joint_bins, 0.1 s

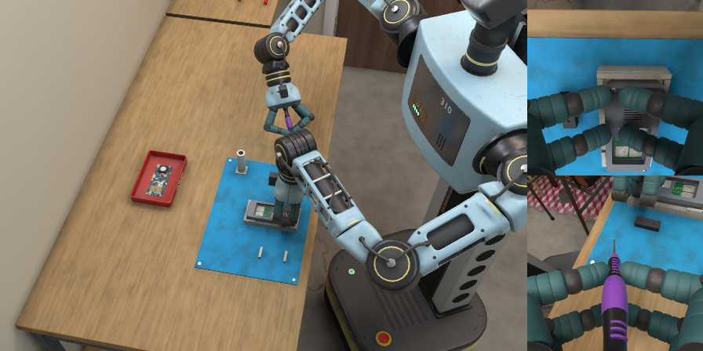R joints 53 90 -71 127 -53 52 -154, 350 -188 80, 1 75 -66, 98 -13 -13, 3, tips 18 -10 107, 19 9 108, -19 5 109, -19 -4 109. L joints 63 11 -76 95 62 -98 -41, 412 -35 20, 3 -2 -100, 48 87 0, 4, tips 19 10 109, 19 -10 109, -19 -10 109, -19 10 109. Torso joints 653. Base. Camera 707 680 1135, -19 -59 -79, -95 31 0

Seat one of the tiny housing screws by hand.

128 128 128 128 128 128 128 0 128 128 128 128 128 128 128 128 128 128 128 128 128 128 128 128 128 128 128 6 128 127 129 128 129 128 128 129 128 128 127 128 128 128 128 128
